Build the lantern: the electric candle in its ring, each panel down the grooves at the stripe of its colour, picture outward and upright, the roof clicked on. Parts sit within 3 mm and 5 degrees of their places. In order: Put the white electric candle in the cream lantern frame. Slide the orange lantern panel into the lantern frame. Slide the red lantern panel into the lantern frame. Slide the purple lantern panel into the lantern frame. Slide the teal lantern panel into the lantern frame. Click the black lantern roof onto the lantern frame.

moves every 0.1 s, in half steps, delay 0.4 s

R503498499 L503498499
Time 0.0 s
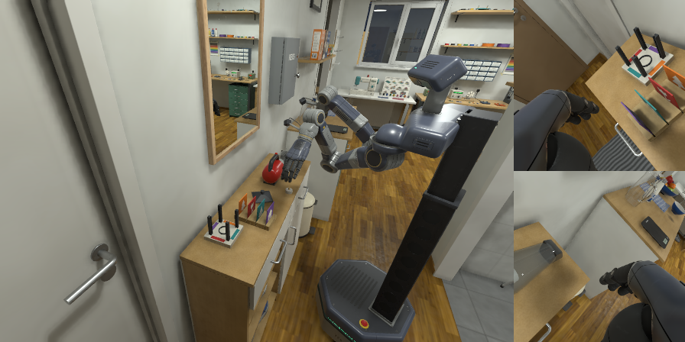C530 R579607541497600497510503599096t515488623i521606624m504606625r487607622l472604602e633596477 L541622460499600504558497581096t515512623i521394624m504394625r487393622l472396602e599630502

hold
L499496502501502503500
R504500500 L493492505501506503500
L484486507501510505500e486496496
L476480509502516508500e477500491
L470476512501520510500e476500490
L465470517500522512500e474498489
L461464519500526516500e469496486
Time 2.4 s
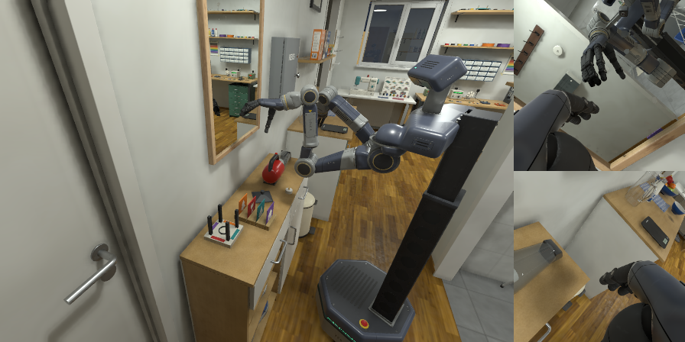C530 R579607541497600497510503599096t515488623i521606624m504606625r487607622l472604602e633596477 L501575485444582494577550462096t515512623i521394624m504394625r487393622l472396602e559620472

L498522515460546505500e481486417
L500532507463544499500e486482413
L503540499465542496500e492482414
L504546493469540494500e497482417
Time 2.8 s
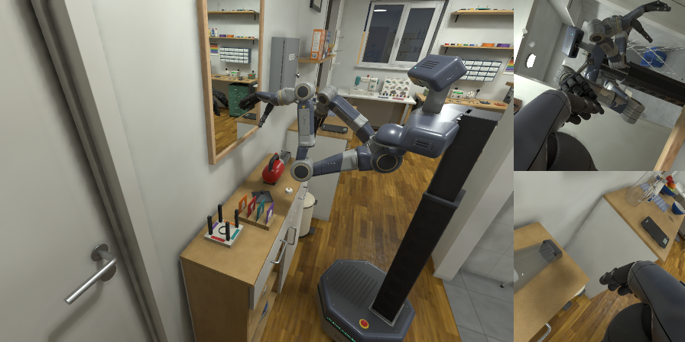C530 R579607541497600497510503599096t515488623i521606624m504606625r487607622l472604602e633596477 L499574492433574491549534420096t515512623i521394624m504394625r487393622l472396602e552616454

L506552485472536488500e502482420
L510554478477534484500e508484423
L512552472482532483500e512482424
L513550466485528482500e515486430
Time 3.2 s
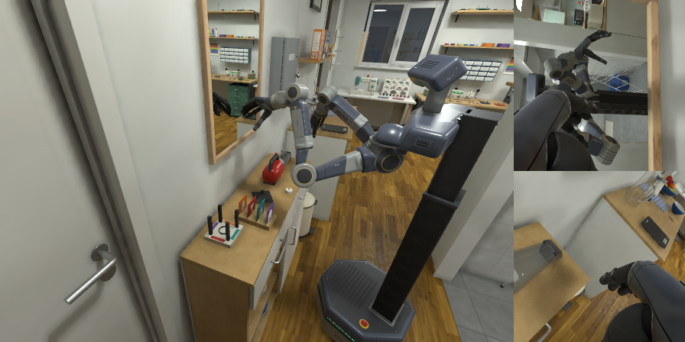C530 R579607541497600497510503599096t515488623i521606624m504606625r487607622l472604602e633597477 L498583491433573491525512404096t515512623i521394624m504394625r487393622l472396602e550612435

L517548463489524482500e519482432
L517544463493522480500e520482438
L518538462497520482500e521488448
L517534463499516481500e522486450
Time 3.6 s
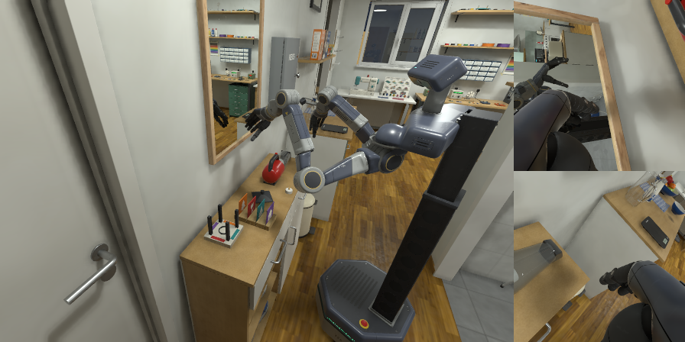C530 R579607541497600497510503599096t515488623i521606624m504606625r487607622l472604602e633596477 L500595486440580494502494400096t515512623i521394624m504394625r487393622l472396602e552608419

L516530465501512482500e522484455
L516522468502510485500e519486463
L515518470504508486500e518488469
L513516473504506489500e520492470
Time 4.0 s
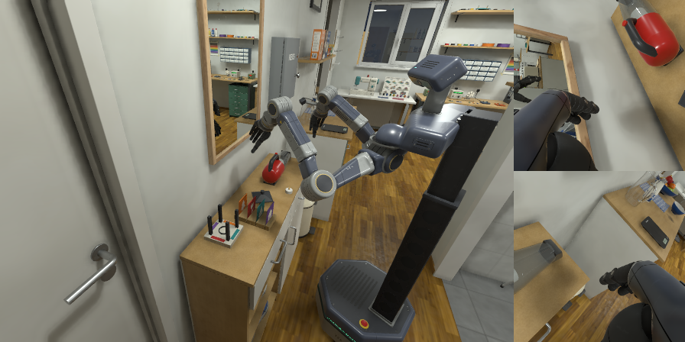C530 R579607541497600497510503599096t515488623i521606624m504606625r487607622l472604602e633596477 L504606476454589500484492402096t515512623i521394624m504394625r487393622l472396602e557605406

L513512478505506491500e516494477
L511508481505504491500e512496484
L508504486504502493500e510496487
L507502492e503496495
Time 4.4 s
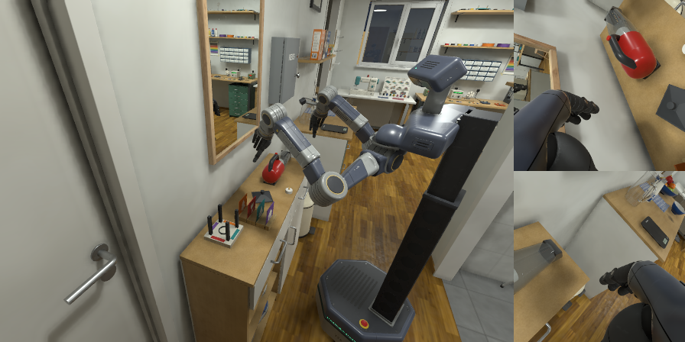C530 R579607541497600497510503599096t515488623i521606624m504606625r487607622l472604602e633596477 L507610470462592505478497403096t515512623i521394624m504394625r487393622l472396602e562602398

L505500496e501498498
hold
hold
hold
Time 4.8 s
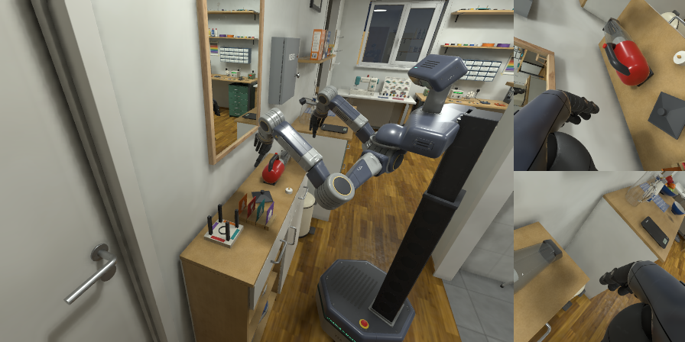C530 R579607541497600497510503599096t515488623i521606624m504606625r487607622l472604602e633597477 L508612468466594508476500403096t515512623i521394624m504394625r487393622l472396602e564601394

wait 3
L506496501
L507496500
hold
hold
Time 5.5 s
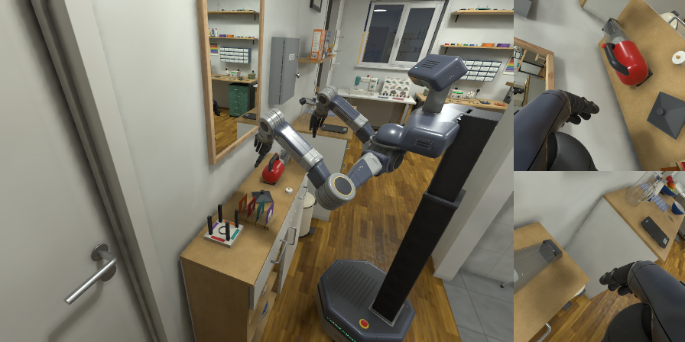C530 R579607541497600497510503599096t515488623i521606624m504606625r487607622l472604602e633596477 L508612468466594508476500403096t515512623i521394624m504394625r487393622l472396602e564601394

hold
R503498502
R502496504499500502500
R500492507499500506500e494502510
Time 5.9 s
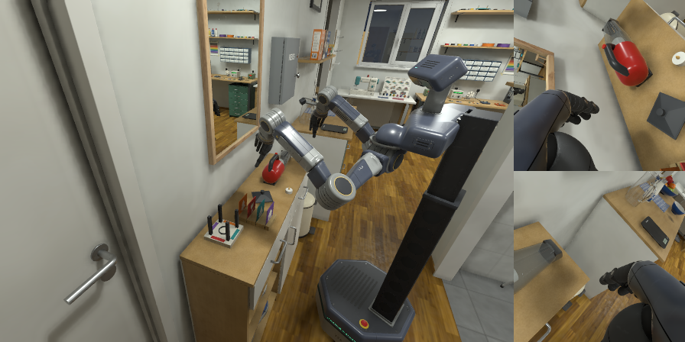C530 R579607541497600497510503599096t515488623i521606624m504606625r487607622l472604602e633596477 L509611468466594508476500403096t515512623i521394624m504394625r487393622l472396602e564601394

R499488513498498508500e493508517
R498484520498498508500e489504523
R495478525496498511500e487504530
R494474526496496514500e484504535
R494470531497494517500e484506539
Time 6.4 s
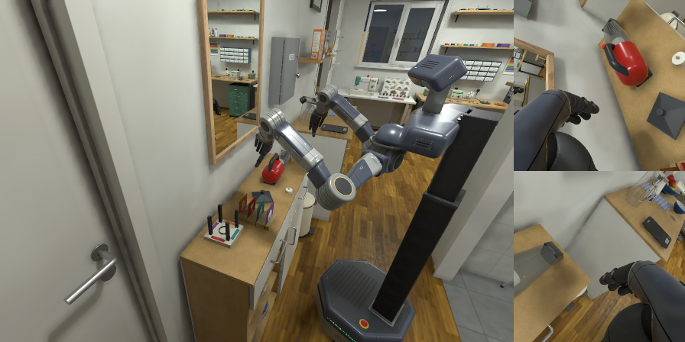C530 R578605543493600496509504599096t515488623i521606624m504606625r487607622l472604602e632597479 L509611468466594508476500403096t515512623i521394624m504394625r487393622l472396602e564601394

R493464533499494518500e482510550
R493458535499492518500e484506551
R493456535501488519500e485508558
R493452535504484521500e485510565
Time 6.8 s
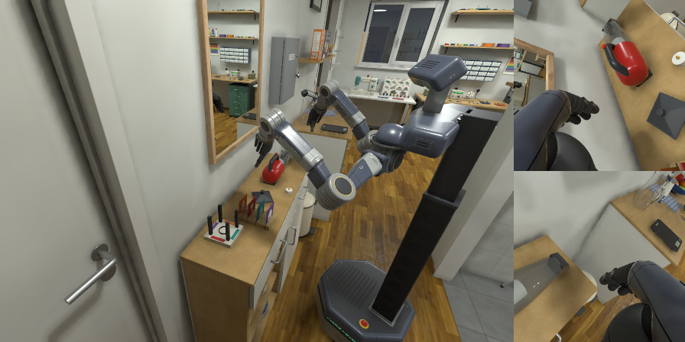C530 R575599549482598494505508600096t515488623i521606624m504606625r487607622l472604602e629598486 L509611468466594508476500403096t515512623i521394624m504394625r487393622l472396602e564601394

R494450534507482520500e489510567
R497448529509478517500e493510572
R499448525513476514500e497512577
R500452521516472512500e500510579
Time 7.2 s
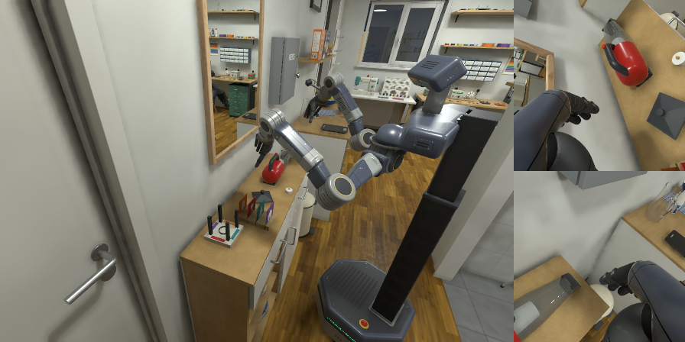C530 R573590556471595493496506600096t515488623i521606624m504606625r487607622l472604602e625600499 L509611468466594508476500403096t515512623i521394624m504394625r487393622l472396602e564601394

R502458513517470507500e506510582
R504464509519468504500e512512586
R506474506521466500500e518508589
R511482504523468497500e526510591
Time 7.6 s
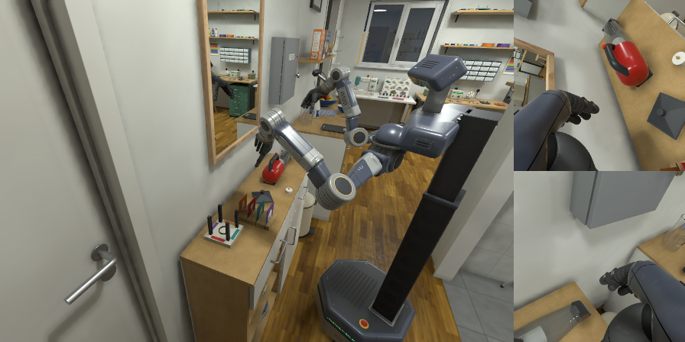C530 R571578563462592497474493596096t515488623i521606624m504606625r487607622l472604602e625602516 L509611468466594508476500403096t515512623i521394624m504394625r487393622l472396602e564601394

R517490507524472495500e534508596
R524496514524476495500e546508603
R532500521520482498500e554504601
R540502526516492500500e564500597
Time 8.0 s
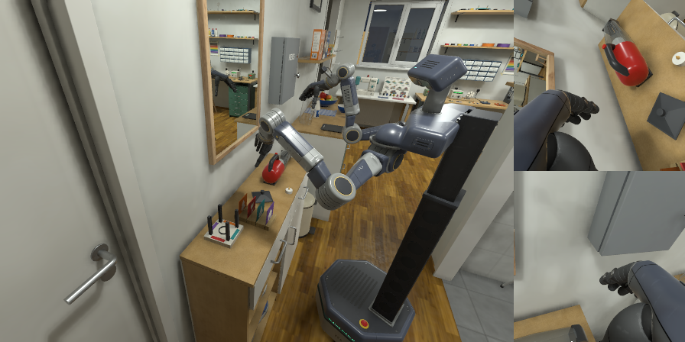C530 R572573564463593502455480587096t515488623i521606624m504606625r487607622l472604602e629604536 L509611468466594508476500403096t515512623i521394624m504394625r487393622l472396602e564601394

R543504530514500504500e571494592
R545508531512504507500e578492585
R547516527509506505500e581492575
R546526524505506503500e581492563
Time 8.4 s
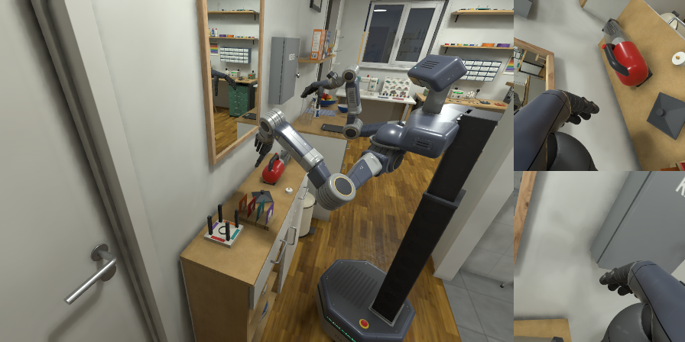C530 R579574570465592515444466575096t515488623i521606624m504606625r487607622l472604602e640605558 L509611468466594508476500403096t515512623i521394624m504394625r487393622l472396602e564601394

R545538522503506499500e583494556
R544546519500506496500e583492548
R547552516499506495500e578490536
R548558514495506493500e575496530
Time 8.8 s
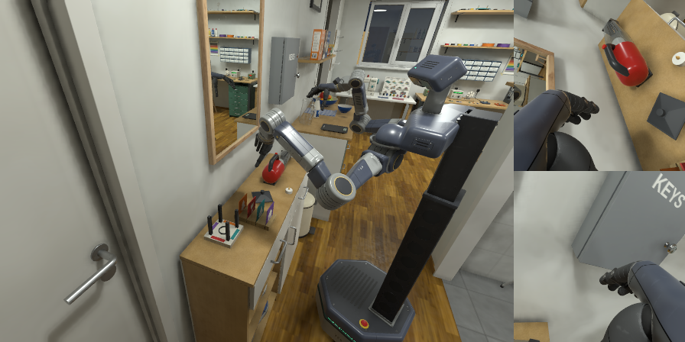C530 R588578575463590522448460575096t515488623i521606624m504606625r487607622l472604602e659603575 L509611468466594508476500403096t515512623i521394624m504394625r487393622l472396602e564602394

R547560511494504490500e574492524
R545558510493506489500e565496519
R544554507492506491500e556496512
R542550504492506491500e554494511
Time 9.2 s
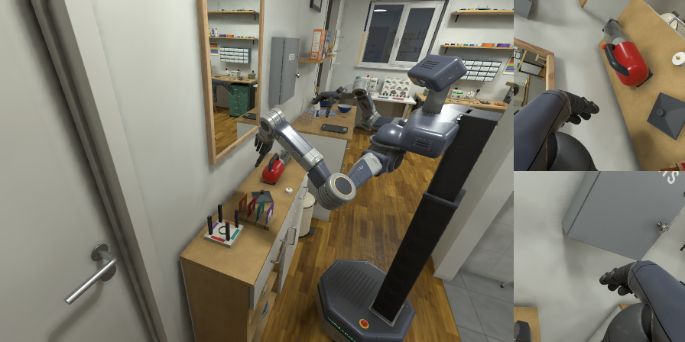C530 R599592579469592523450463578096t515488623i521606624m504606625r487607622l472604602e677601584 L509612468466594508476500403096t515512623i521394624m504394625r487393622l472396602e564601394

R537542503493506492500e544494507
R533536503492504493500e533500503
R527528502494504494500e529496503
R518516501498502496500e518496501
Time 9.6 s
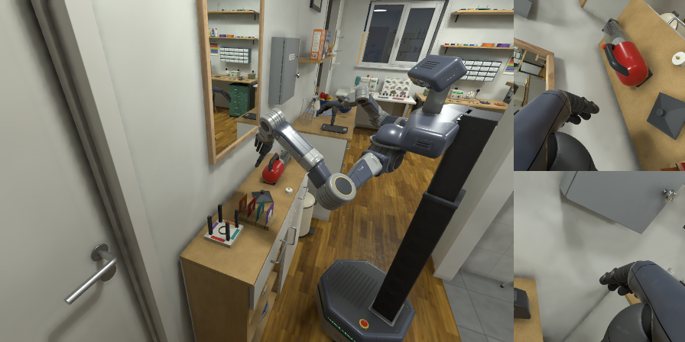C530 R607602580476595519451471582096t515488623i521606624m504606625r487607622l472604602e690600587 L509611468466594508476500403096t515512623i521394624m504394625r487393622l472396602e564601394

R510508499e507500500
R507504500498500499500e503500499
hold
hold
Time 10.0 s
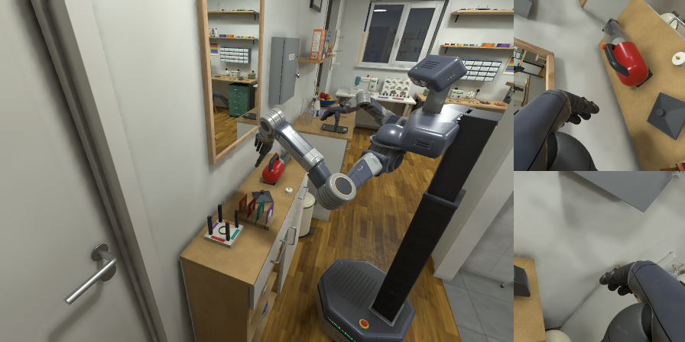C530 R612609581480597516452476584096t515488623i521606624m504606625r487607622l472604602e696599587 L509611468466594508476500403096t515512623i521394624m504394625r487393622l472396602e564601394

hold
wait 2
R504498500
hold
hold
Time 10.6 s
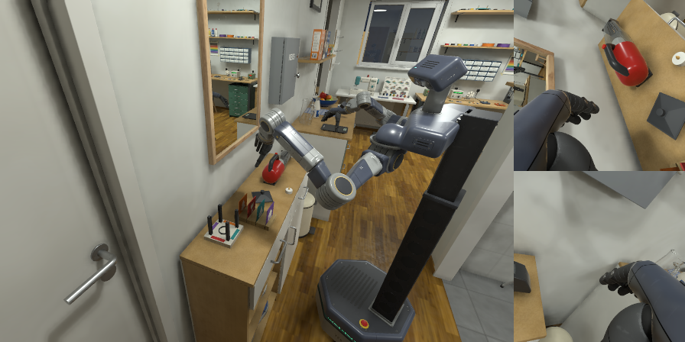C530 R613609581481597516452477584096t515488623i521606624m504606625r487607622l472604602e697599587 L509611468466594508476500403096t515512623i521394624m504394625r487393622l472396602e564601394

hold
B500503503
B501510509
R502498497 B502519518
B502529527
B502538535
B502546542
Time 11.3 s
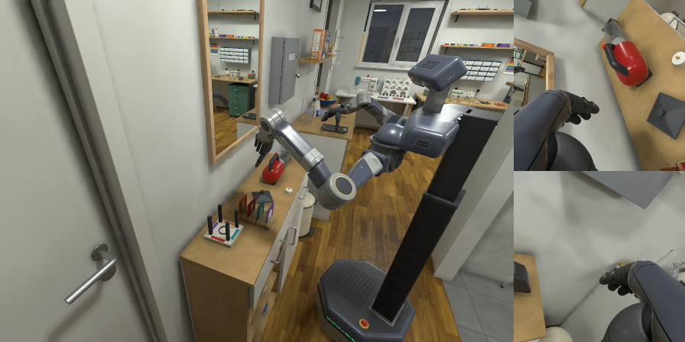C530 R611610580480597515451477584096t515488623i521606624m504606625r487607622l472604602e694599587 L508611465466594507478499403096t515512623i521394624m504394625r487393622l472396602e564601391

B503552547
B503556552
B502559555
B502561557
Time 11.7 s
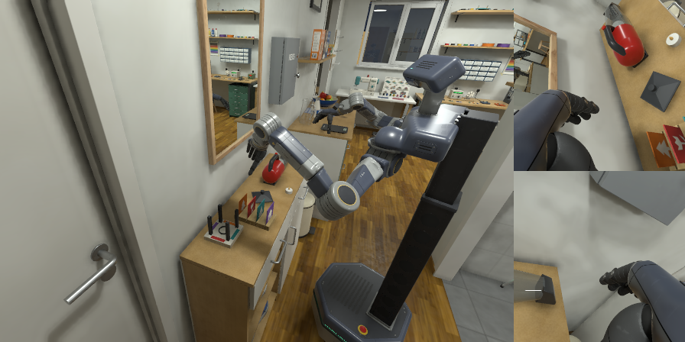C530 R591610565479597513444477579096t515488623i521606624m504606625r487607622l472604602e669599577 L498611442465594504486499401096t515512623i521394624m504394625r487393622l472396602e559601370

B502561557
B502560556
B503557553
B503552549
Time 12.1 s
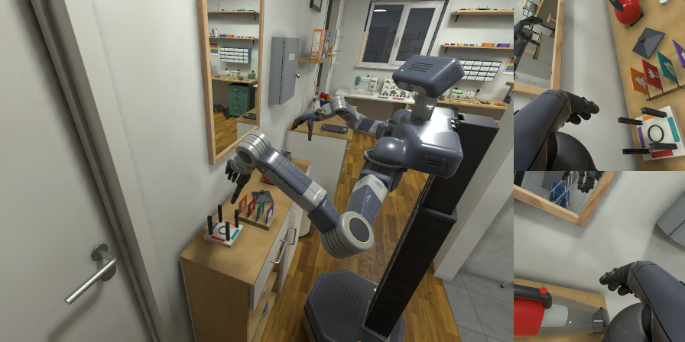C530 R556610533477597510431477569096t515488623i521606624m504606625r487607622l472604602e630599557 L484611396465594499502499400096t515512623i521394624m504394625r487393622l472396602e557601334

B502546543
B502540536
B502531529
L504496505500500500500 B502522521
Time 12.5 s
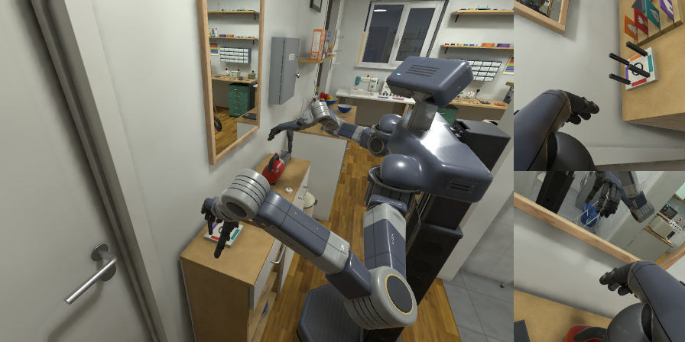C530 R526609493476597506421477556096t515488623i521606624m504606625r487607622l472604602e596599532 L479612346466594493519500402096t515512623i521394624m504394625r487393622l472396602e561601300

B501513512
hold
hold
hold
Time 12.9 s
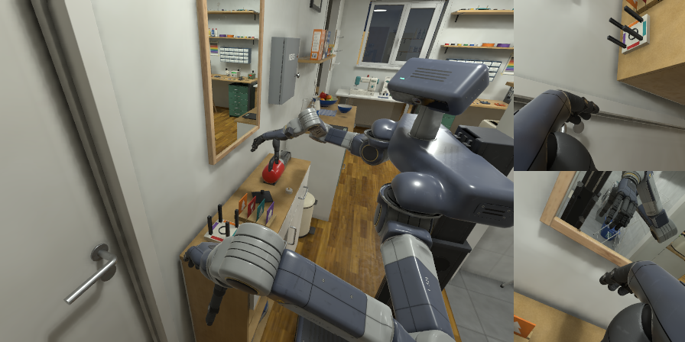C530 R511609466475597504415476547096t515488623i521606624m504606625r487607622l472604602e579599515 L480612316467594490530500404096t515512623i521394624m504394625r487393622l472396602e566601280

hold
hold
hold
hold
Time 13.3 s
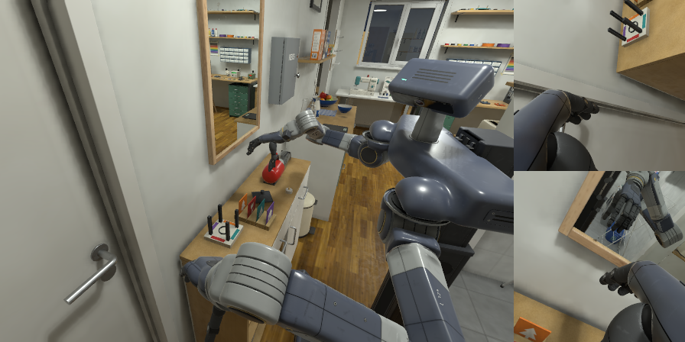C530 R510609464475597503415477547096t515488623i521606624m504606625r487607622l472604602e578599514 L480611313467594489531500405096t515512623i521394624m504394625r487393622l472396602e566601279

hold
hold
hold
hold
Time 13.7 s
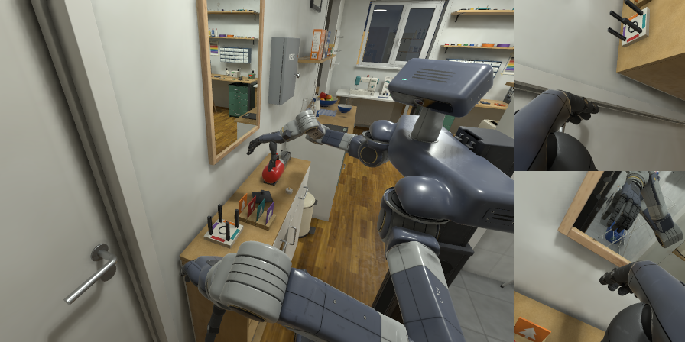C530 R510609463475597503415477546096t515488623i521606624m504606625r487607622l472604602e578599513 L480611312467594489531500405096t515512623i521394624m504394625r487393622l472396602e566602279

Li501500500r500505501
Lm501500500r500528499l501515506
Li502500500m502500500r501560477l505546502
Lr502558452l507563477
Lr505532448l506545454
